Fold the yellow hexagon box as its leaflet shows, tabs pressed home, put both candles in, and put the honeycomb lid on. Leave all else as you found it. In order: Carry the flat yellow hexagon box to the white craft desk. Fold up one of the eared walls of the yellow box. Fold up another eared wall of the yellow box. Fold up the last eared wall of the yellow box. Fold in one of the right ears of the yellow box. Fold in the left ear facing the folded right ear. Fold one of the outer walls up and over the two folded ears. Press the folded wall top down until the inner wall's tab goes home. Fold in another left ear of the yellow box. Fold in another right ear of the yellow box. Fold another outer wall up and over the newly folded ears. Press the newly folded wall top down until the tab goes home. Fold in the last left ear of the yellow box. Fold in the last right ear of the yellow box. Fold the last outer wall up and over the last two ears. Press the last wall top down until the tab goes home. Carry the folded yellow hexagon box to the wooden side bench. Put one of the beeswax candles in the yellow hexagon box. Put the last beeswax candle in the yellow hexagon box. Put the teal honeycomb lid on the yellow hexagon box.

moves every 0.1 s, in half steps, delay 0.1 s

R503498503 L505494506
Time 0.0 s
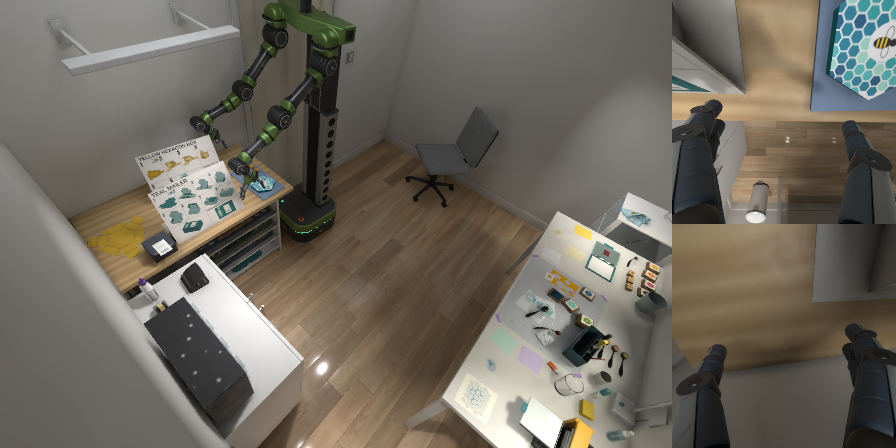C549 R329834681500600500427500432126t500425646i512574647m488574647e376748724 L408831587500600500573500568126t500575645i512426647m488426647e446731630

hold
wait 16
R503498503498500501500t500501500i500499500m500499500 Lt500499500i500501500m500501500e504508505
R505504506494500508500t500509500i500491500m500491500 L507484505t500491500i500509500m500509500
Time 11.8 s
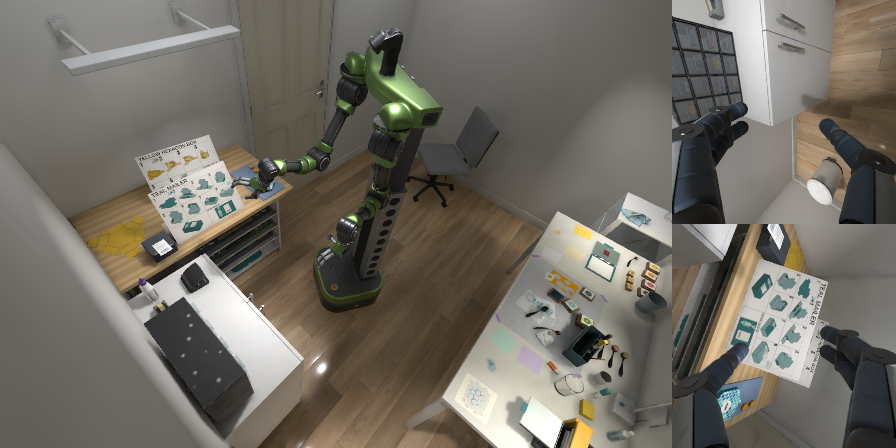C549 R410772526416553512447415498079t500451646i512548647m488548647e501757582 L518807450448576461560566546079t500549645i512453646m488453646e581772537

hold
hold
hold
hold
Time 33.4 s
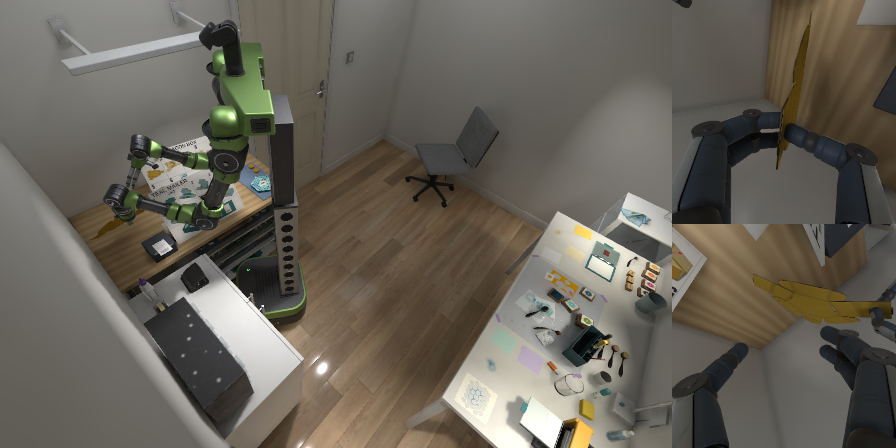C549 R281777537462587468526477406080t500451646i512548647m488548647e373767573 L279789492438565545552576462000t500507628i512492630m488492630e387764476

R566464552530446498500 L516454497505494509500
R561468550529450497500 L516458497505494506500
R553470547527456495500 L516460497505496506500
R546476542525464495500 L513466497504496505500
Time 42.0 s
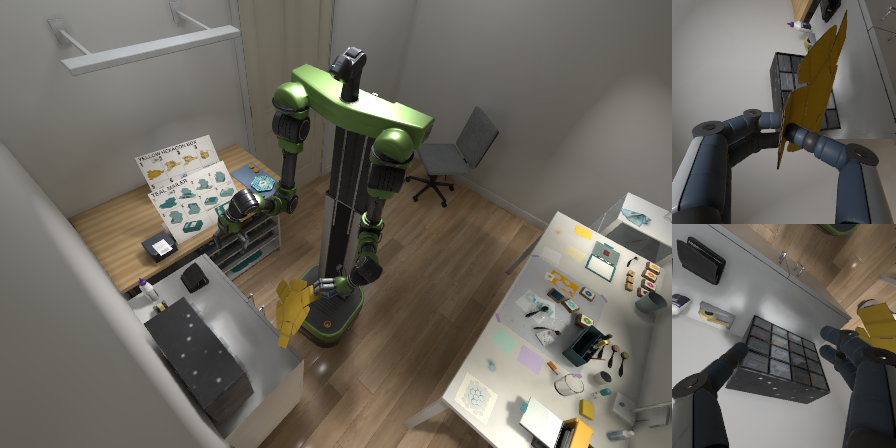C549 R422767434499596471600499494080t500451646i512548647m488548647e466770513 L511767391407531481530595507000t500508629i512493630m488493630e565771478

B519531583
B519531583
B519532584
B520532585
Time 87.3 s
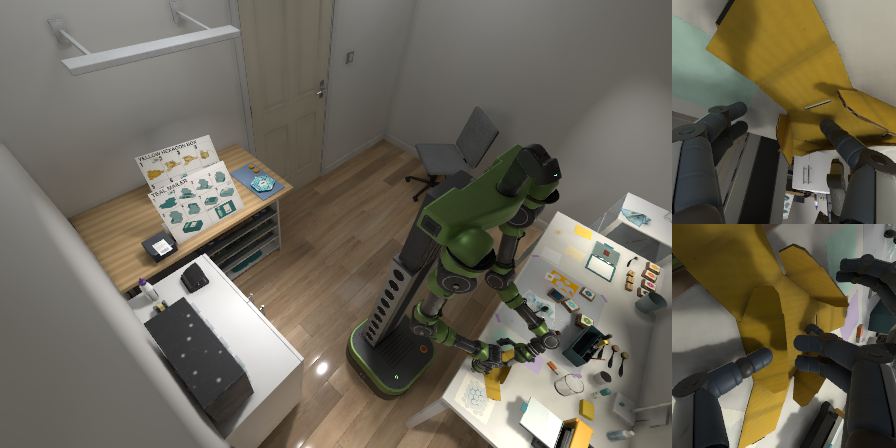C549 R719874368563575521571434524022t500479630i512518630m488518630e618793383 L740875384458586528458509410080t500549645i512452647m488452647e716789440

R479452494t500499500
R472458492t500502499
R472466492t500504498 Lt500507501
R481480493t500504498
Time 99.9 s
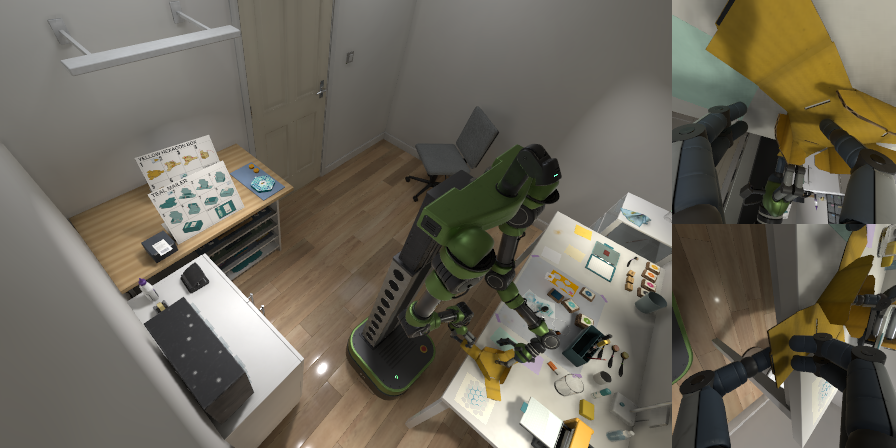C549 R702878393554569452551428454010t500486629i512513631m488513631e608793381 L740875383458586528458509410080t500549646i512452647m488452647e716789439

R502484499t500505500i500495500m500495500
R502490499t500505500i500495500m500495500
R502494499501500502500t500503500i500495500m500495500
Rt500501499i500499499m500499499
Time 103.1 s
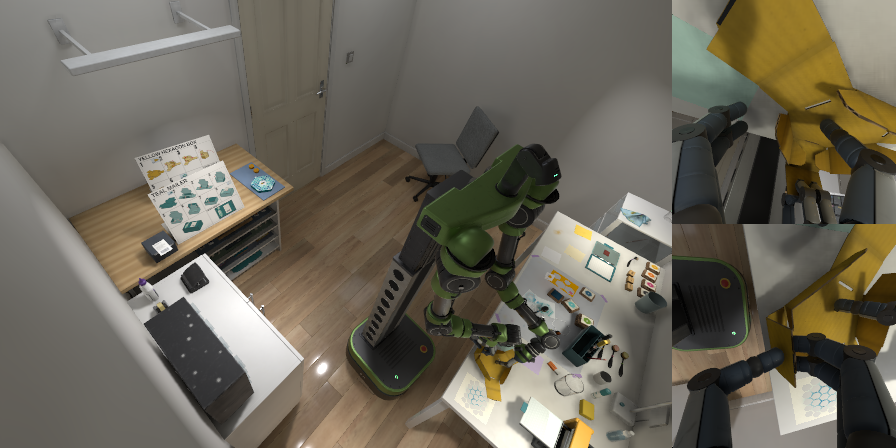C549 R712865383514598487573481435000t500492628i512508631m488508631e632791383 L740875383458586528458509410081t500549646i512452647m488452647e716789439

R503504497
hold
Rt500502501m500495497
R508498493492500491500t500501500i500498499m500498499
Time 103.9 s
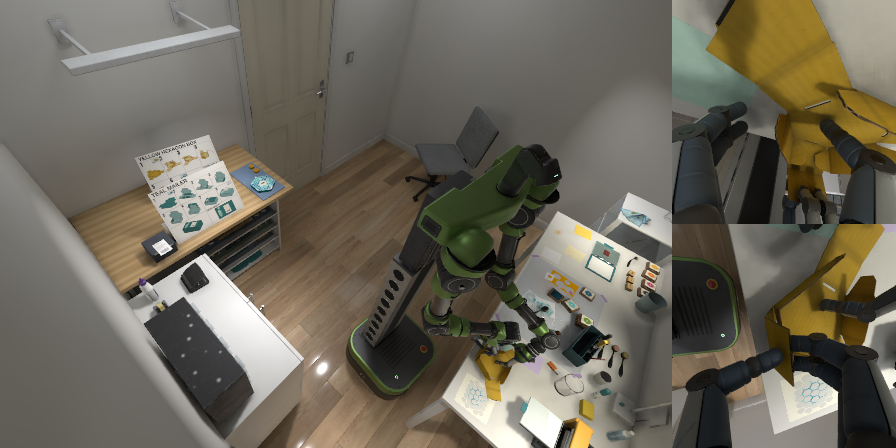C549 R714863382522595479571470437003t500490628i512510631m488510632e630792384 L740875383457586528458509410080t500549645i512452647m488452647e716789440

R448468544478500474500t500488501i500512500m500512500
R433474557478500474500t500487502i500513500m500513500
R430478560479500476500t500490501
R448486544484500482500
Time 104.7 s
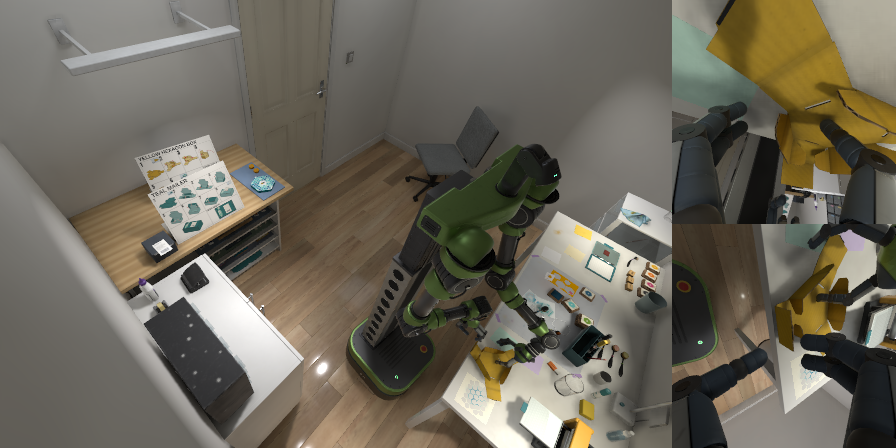C549 R700855394542583463562444445032t500475629i512524631m488524631e605792381 L740875383458586528458509410081t500549645i512452647m488452647e716789439

hold
hold
Rt500507506i500492503m500492503
hold
Rt500508506i500492503m500486494
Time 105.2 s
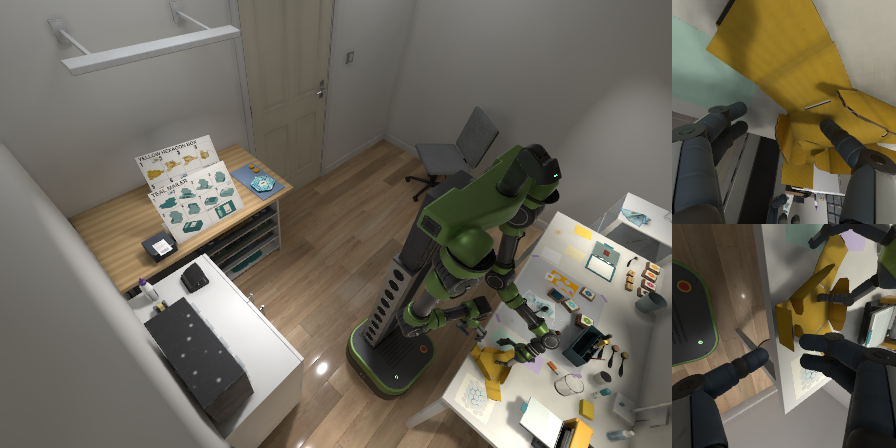C549 R700856394541583463562444445027t500478632i512521633m488521633e605792381 L740875383458586528458509410081t500549645i512452647m488452647e716789439

Rt500508505i500497504m500485493
Rt500506505i500500504m500486492
Rt500501505i500503504m500488493
Rt500496506i500504504m500489493 Lt500502501
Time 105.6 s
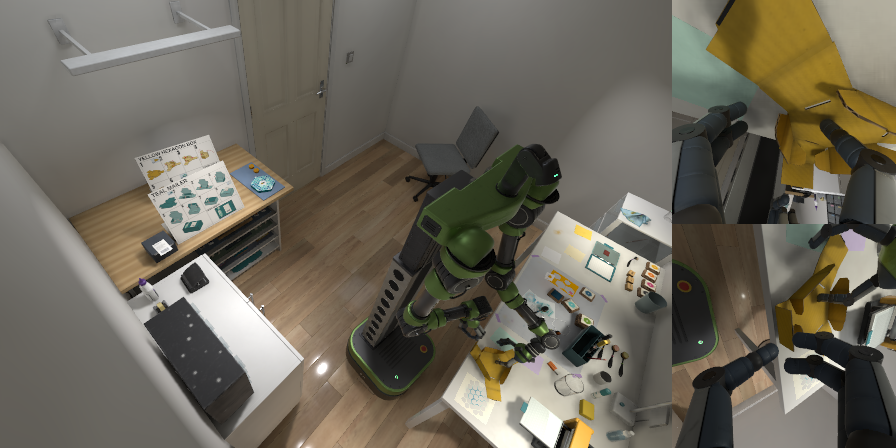C549 R700856394541583463562444445008t500486639i512517638m488505626e605792381 L740875383458586528458509410081t500549645i512452647m488452647e716789439

Rt500493505i500505504m500490494
Rt500495504i500505504m500490495
Ri500505504m500491495
Ri500505504m500491495 Lt500503500
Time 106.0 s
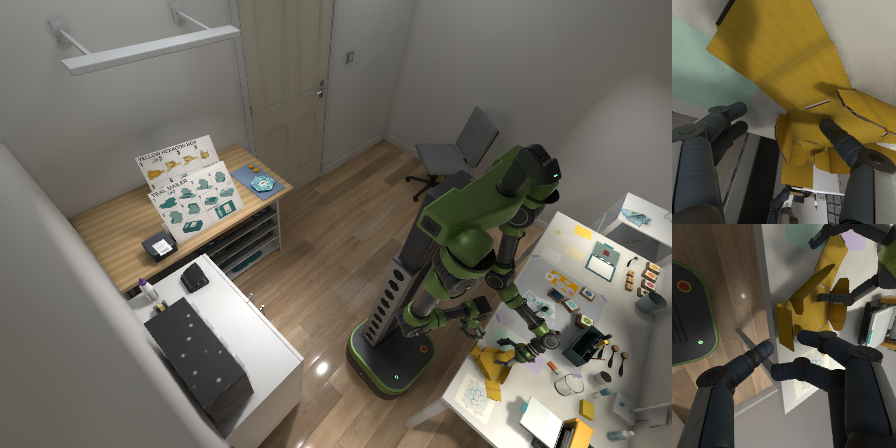C549 R700856394541583463562444445011t500480645i512523643m488493619e605792381 L740874383458586528458509410080t500549646i512452647m488452647e716789439

Ri500505503m500491494
Rm500491494
R497502503i500502501
R490516506495500494500
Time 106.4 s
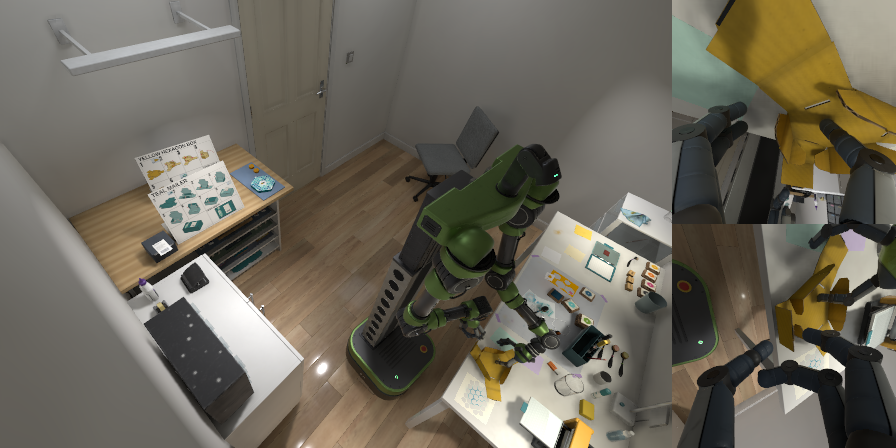C549 R700856394541583463562444445009t500479646i512528646m488482612e605792381 L740874383458586528458509410080t500549646i512452647m488452647e716789439

R481534511490500488500
R481546511487498485500
R487548509486498483500
R502546499486500483500
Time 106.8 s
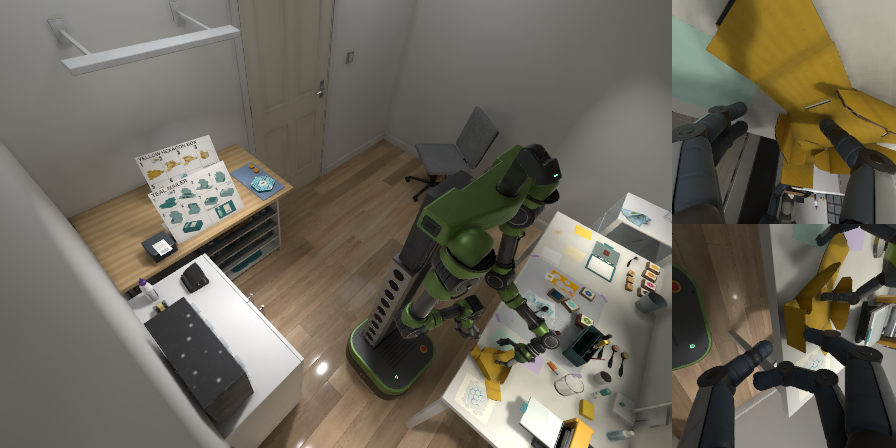C549 R698861395547578458558437449008t500479646i512529647m488480611e603792380 L740874383458586528458509410080t500549646i512452647m488452647e716789439

R514542488486500483500 Lt500503500
R528532474488500486500
R537522466491500489500
R543510461495500494500
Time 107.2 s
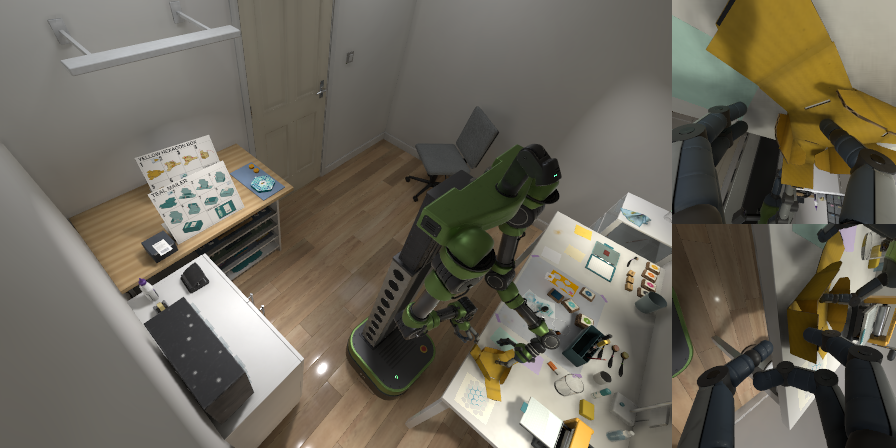C549 R701868392554569452552428454008t500479646i512529647m488480610e604792379 L740875383458586528458509410080t500549646i512452647m488452647e716789439

R544502459
R543498461
R541494465
R537496466508500509500
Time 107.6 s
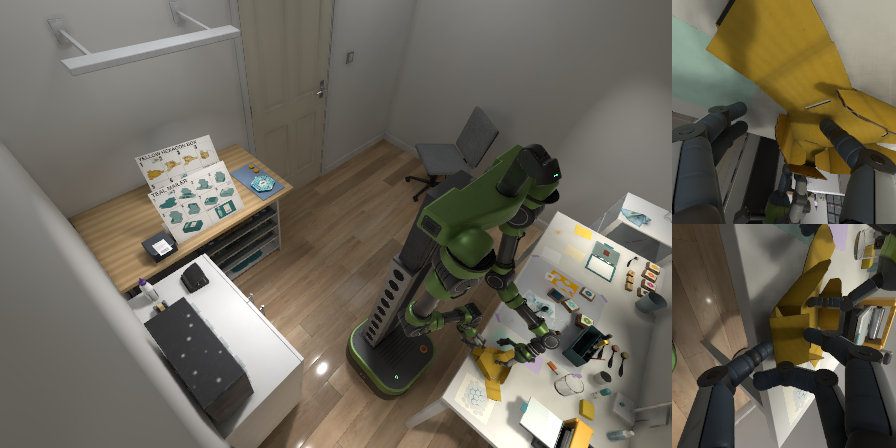C549 R709869385555568451551426455008t500479646i512529647m488480610e608793382 L740875383458586528458509410080t500549646i512452647m488452647e716789439

R534498469517500520500
R527500477525500529500
R520502483529500531500t500501499 Lt500503500
R512504490530500532500
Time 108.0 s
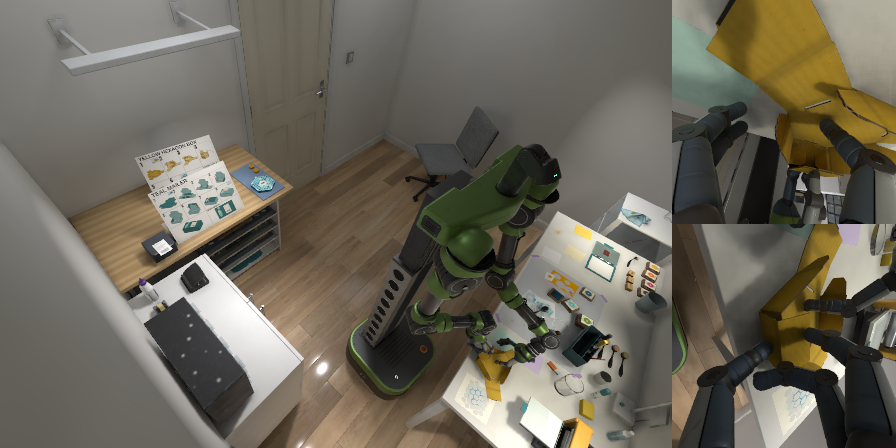C549 R715869381546578459559438448008t500479646i512529647m488480610e615793384 L740875383458586528458509410080t500549646i512452647m488452647e716789439

R511506491531500534500
R509508492530500535500
R508508493527500532500t500499501
R505504496520500523500 Lt500502500
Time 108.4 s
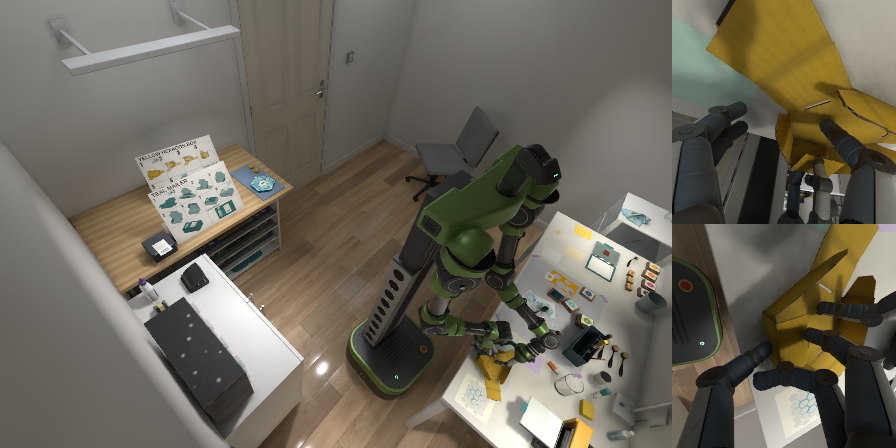C549 R716870379528592475569462439008t500479645i512529647m488480610e627792384 L740875383458586528458509410080t500549646i512452647m488452647e716789439

R502502496t500500502
hold
Rt500503500 Lt500502500
Rt500504499
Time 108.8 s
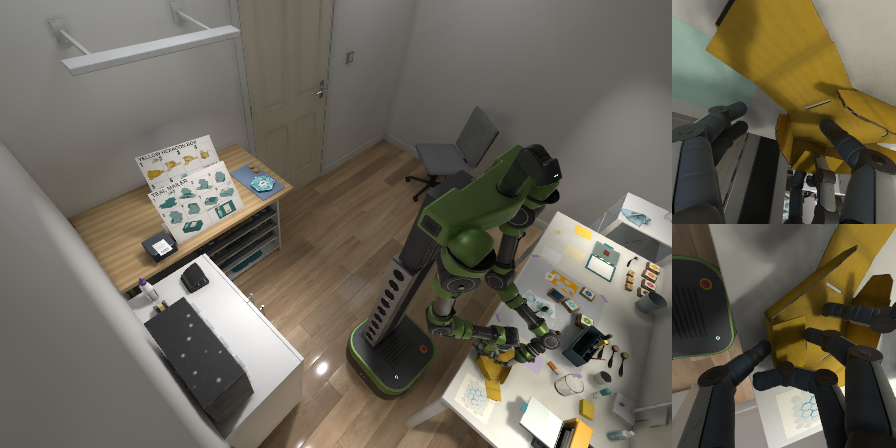C549 R716871379521596481572471437010t500478647i512529647m488480610e634791383 L740875383458586528458509410080t500549645i512452647m488452647e716789440

Rt500505497i500490500
Rt500505496i500485498 Lt500502500
Rt500506495i500482494m500500499
Ri500482494
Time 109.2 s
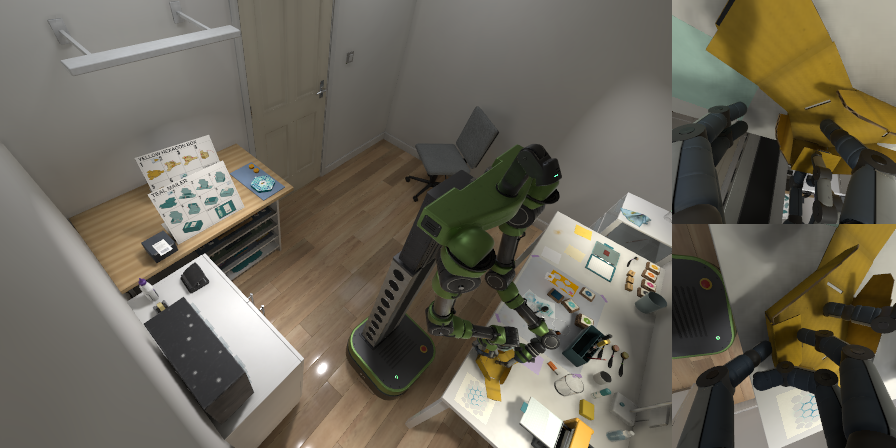C549 R716871379521596481572471437003t500479645i512520646m488480610e634791383 L740875383458586528458509410081t500549645i512452647m488452647e716789440

Ri500483493
Rt500505500i500484492
Rt500504502i500484491
Rt500504504i500484491
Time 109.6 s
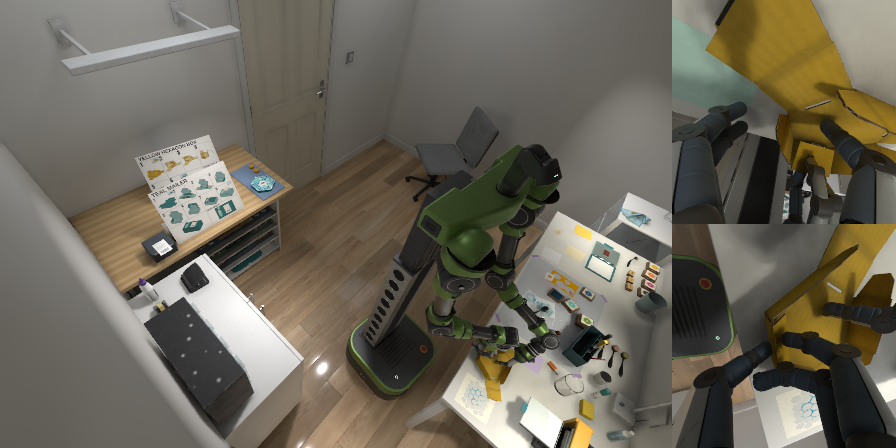C549 R716871379521596481572471437000t500479644i512505640m488480610e634791383 L740875383458586528458509410081t500549645i512452647m488452647e716789440

R498500501
hold
Rt500501496 Lt500502501
Rt500499495
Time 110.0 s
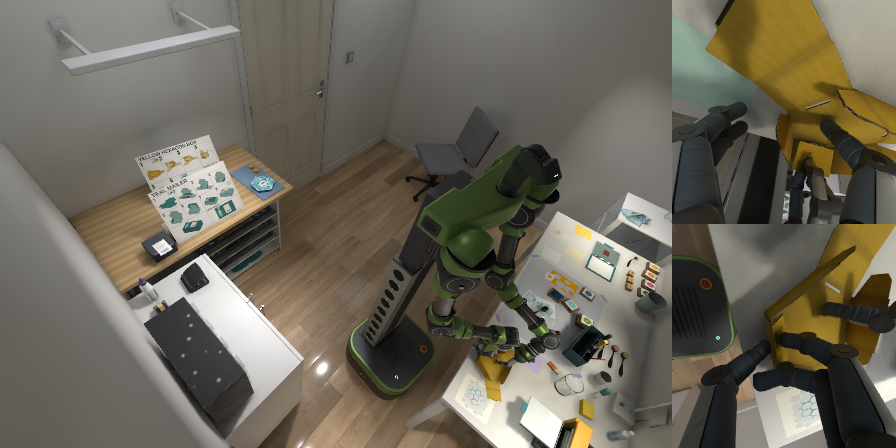C549 R717871379521596481572471437000t500478648i512503640m488480610e634791383 L740875383458586528458509410080t500549645i512452647m488452647e716789439

Rt500497495
R497500503500500500500t500502495
R495502504t500507497
R495506504504500505500t500510500
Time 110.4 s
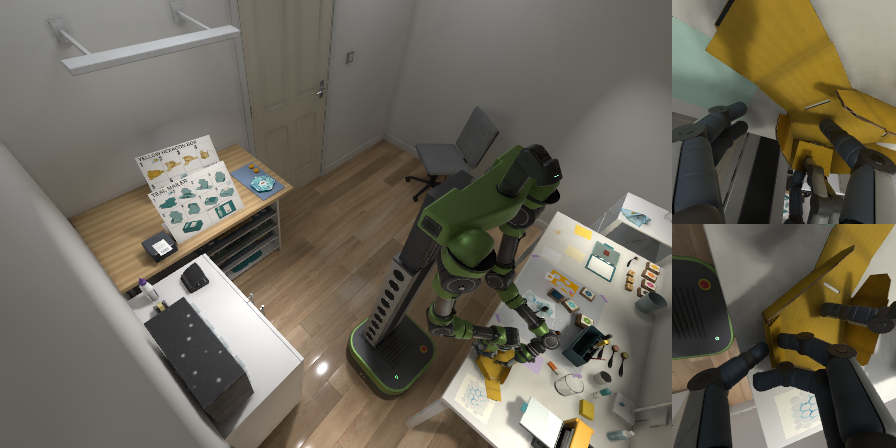C549 R717871378522596481572471436000t500476642i512501638m488480610e634791383 L740875383457586528458509410080t500549646i512452647m488452647e716789440

R496512501508500509500
R497518500509500511500
R499524498508498509500i500488493m500500501
R499528498
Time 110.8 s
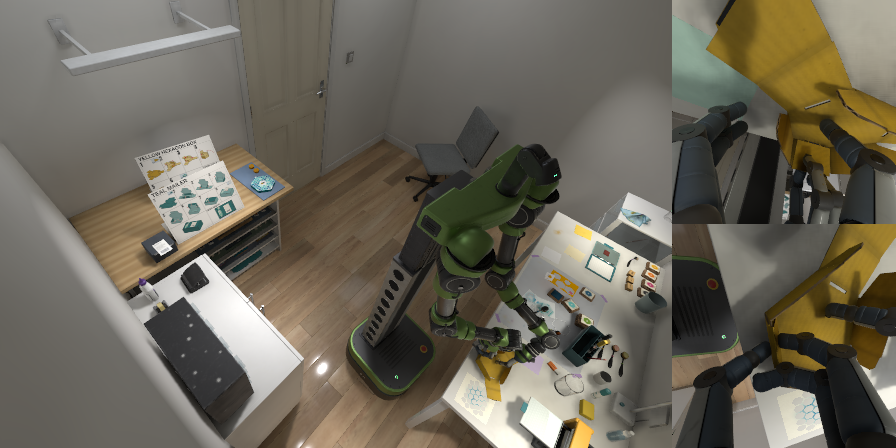C549 R717872379517597485573477435000t500479644i512500638m488480609e637790383 L740874383458586528458509410080t500549646i512452647m488452647e716789439

R497530500503500503500i500490494m500499504
R497528500m500499504 Lt500502500
Rm500499505
R496526501
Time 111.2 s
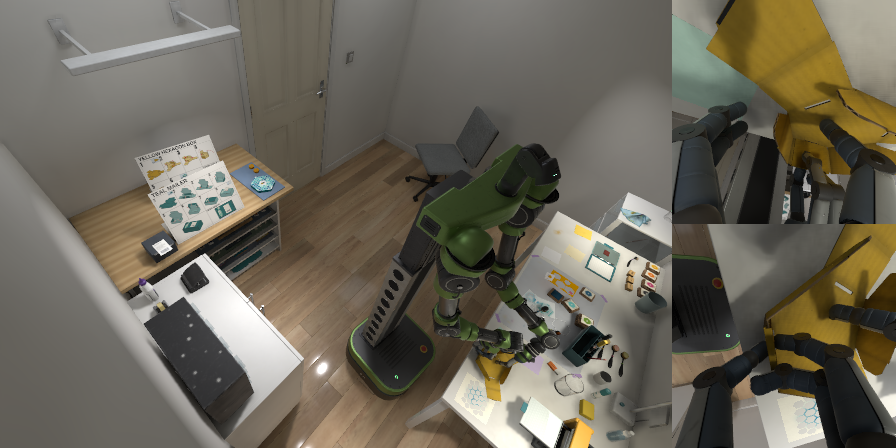C549 R717873379514598487573481435000t500477644i512497637m488479606e640789382 L740874383458586528459509409080t500549646i512452647m488452647e716789439

R496524501
R496510501
R496498501
R496496501
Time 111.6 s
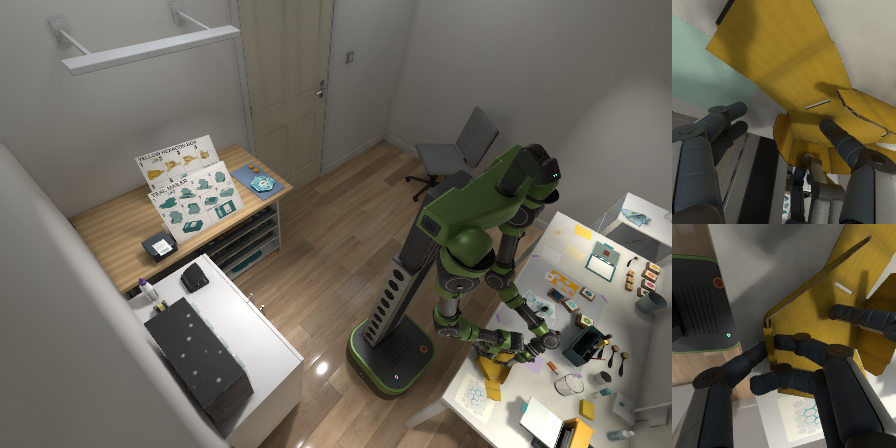C549 R717873379514598487574481435000t500477645i512497637m488479607e641789382 L740875383458586528458509409080t500549645i512452647m488452647e716789439

Rm500502503
R496498501i500491495m500503504
Rm500505505
Rm500505506
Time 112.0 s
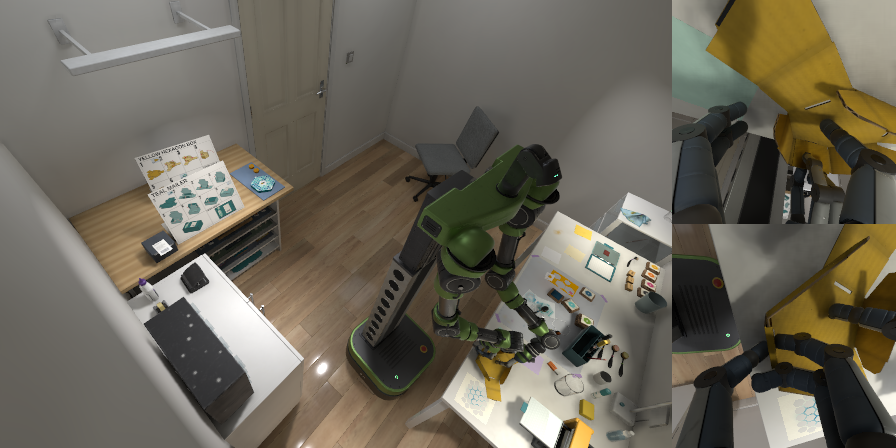C549 R717873379514598486573480435000t500478645i512498638m488479609e639790382 L740875383457586528458509410081t500549645i512452647m488452647e716790440

R498498501t500505498i500492495m500503504
R500492500t500502500i500497499m500500501
R500482500t500499500i500501500m500499499
R500466500499498498500t500498501i500502500m500501499
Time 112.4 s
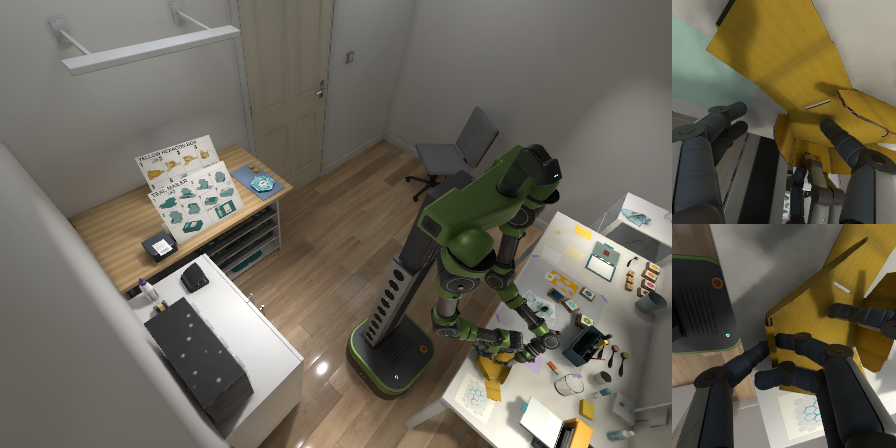C549 R717872379515598486573480435000t500477645i512499639m488481611e639790382 L740875383458586528458509410081t500549645i512452647m488452647e716790440

R498456501499494498500t500497500i500503499m500502499
R497460503492480497500t500496501i500505500m500504501
R494470502486466496500t500476502i500518498m500527514
R493482504480454496500t500464501i500531502m500538523
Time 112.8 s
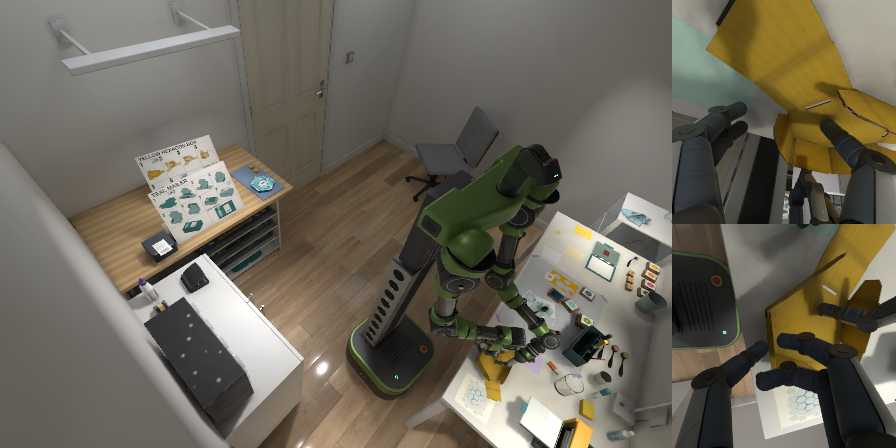C549 R717865379517597485577477441004t500472646i512503638m488484611e637790383 L740875383458586528458509410081t500549645i512452647m488452647e716789440

R493488504478446495500t500459500i500543510m500556534
R494494505479444497500t500473498i500542508m500549524
R494496505480446498500t500485497i500528504m500537511
R493498504480448501500i500517500m500523501
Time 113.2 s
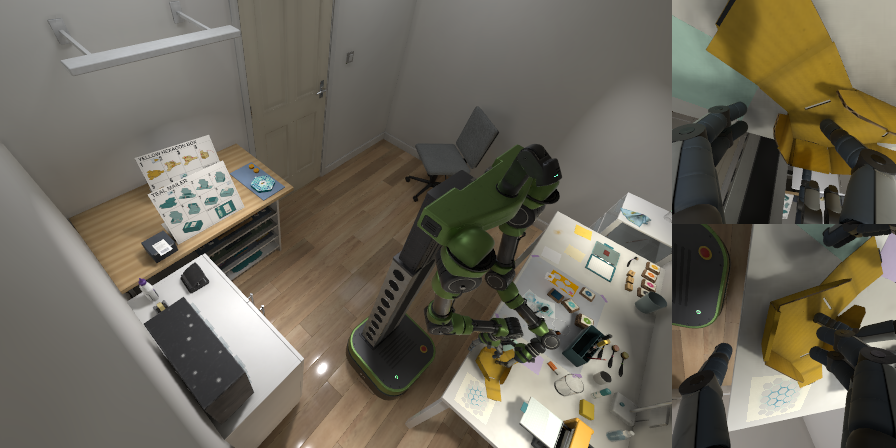C549 R716863380525594479591469472098t500430647i512549647m488542647e633791384 L740875383458586528458509410081t500549645i512452647m488452647e716789440

R494498502480450501500t500497499m500514500
R494500502480452501500
R494500505481454503500t500501500 Lt500501501
R494500502483456504500t500504500
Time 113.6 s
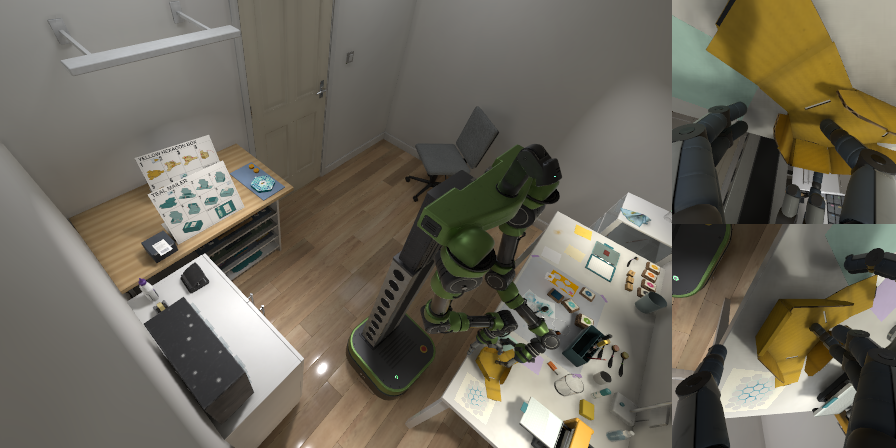C549 R715863380532592477595469505117t500425646i512560647m488559647e630792386 L740875383458586528458509410081t500549645i512452647m488452647e716789440

R495500504481458506500t500506500
R494502502481460506500t500506500 Lt500501500
R495502504482460507500t500506500
R494502502482460507500t500506500
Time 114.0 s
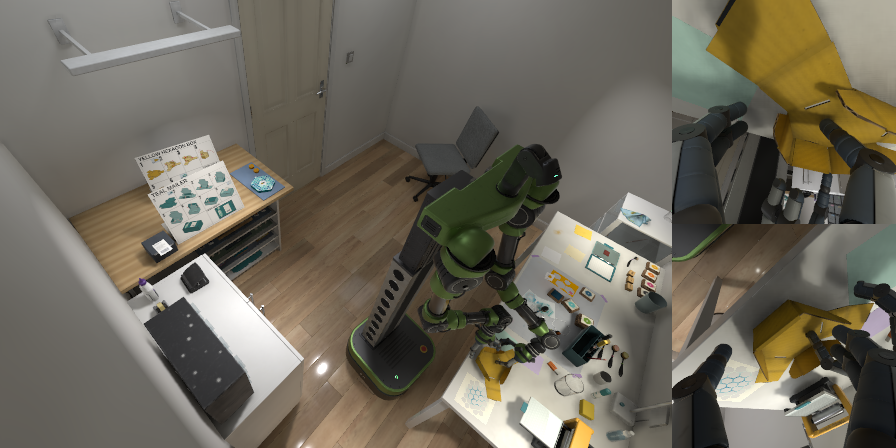C549 R715863380535591475591474532110t500432646i512560647m488560647e628792386 L740875383458586528458509410080t500549646i512452647m488452647e716789439

R495502504482462507500t500505500
R494502502481464508500
R495502504481466508500
R497502503482466510500
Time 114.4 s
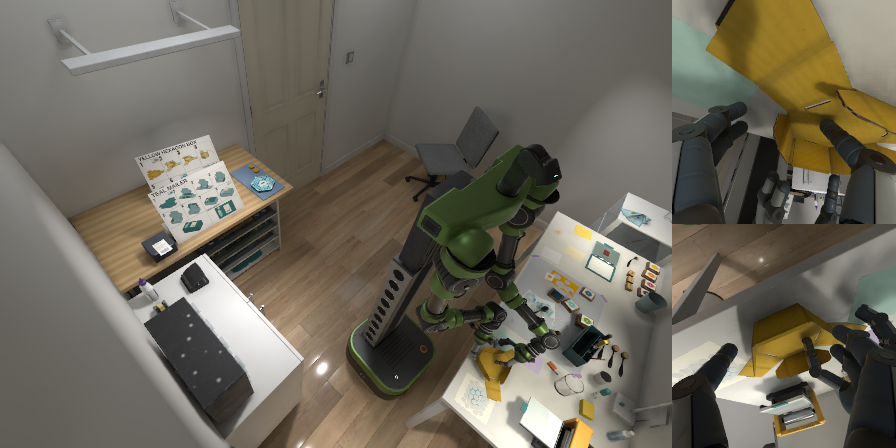C549 R714863381536590474582483555104t500438646i512560647m488560647e626792387 L740875383458586528458509410080t500549645i512452647m488452647e716789439

R497502503482466510500
R497502503482468510500
R495502504482470510500
R497502503484474509500
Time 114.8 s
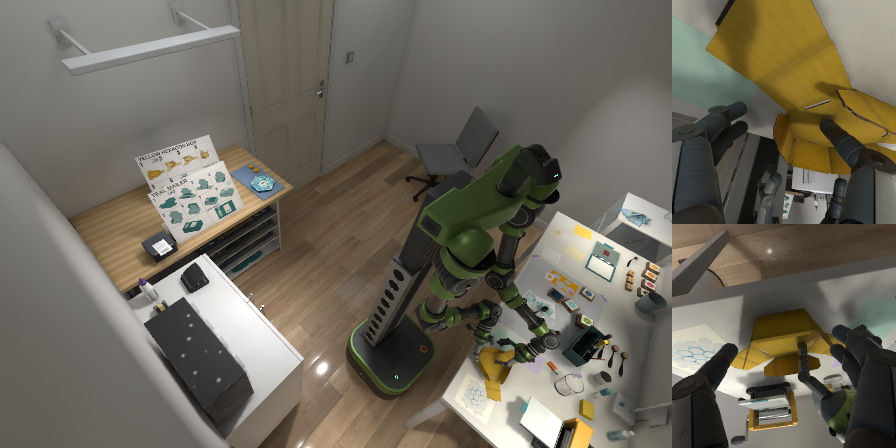C549 R714864381536589471569495572104t500438646i512560647m488560647e625792387 L740875383458586528458509410080t500549645i512452647m488452647e716789439

R497500503485478507500
R496500501488482505500
R496502501491486505500
R497510500
